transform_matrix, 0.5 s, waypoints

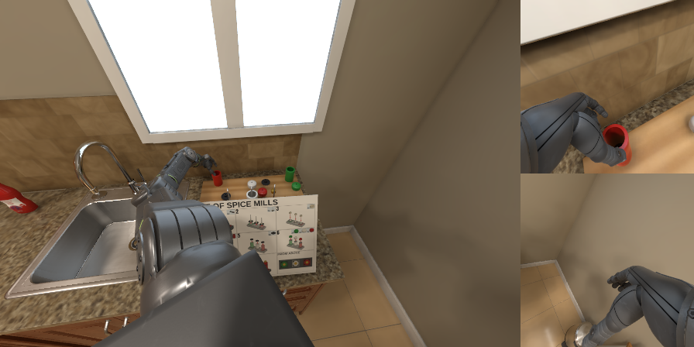R 429 -199 1472, 0 0 -100, 100 0 0, 81, tips 13 -10 103, 18 89 104, 3 90 105, -11 90 102, -24 88 86. L 260 785 1032, 37 -20 -91, -46 -89 0, 38, tips 12 -5 105, 13 -75 105, 6 -36 62, -8 -34 55, -18 -33 50. Base. Head 58 42. Camera 96 73 1618, 39 63 -67, 85 -53 0
right matrix: -0.001 1.000 -0.001 0.429 1.000 0.001 0.000 -0.199 0.000 -0.001 -1.000 1.472; gripper: 0.081; thumb: 0.013 -0.010 0.103; index: 0.018 0.089 0.104; middle: 0.003 0.090 0.105; ring: -0.011 0.090 0.102; little: -0.024 0.088 0.086
left matrix: 0.804 -0.462 0.375 0.260 -0.417 -0.887 -0.200 0.785 0.425 0.004 -0.905 1.032; gripper: 0.038; thumb: 0.012 -0.005 0.105; index: 0.013 -0.075 0.105; middle: 0.006 -0.036 0.062; ring: -0.008 -0.034 0.055; little: -0.018 -0.033 0.050
base: 0.000 0.000 0.000
head: 1.013 0.727

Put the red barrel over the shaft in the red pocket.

left matrix: 0.805 -0.462 0.372 0.261 -0.419 -0.887 -0.196 0.787 0.421 0.002 -0.907 0.996; little: -0.017 -0.033 0.050
